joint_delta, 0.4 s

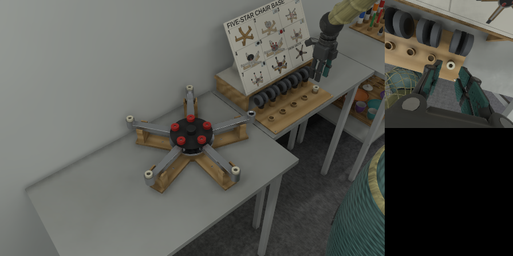R joints 163 26 -39 114 -14 -37 -16, 489 -652 105, 0 1 -100, -30 -95 -1, 40. Torso joints 532. Camera 192 629 1033, 43 -56 -71, -82 -57 -4

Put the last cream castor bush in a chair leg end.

R478513501500497529499500
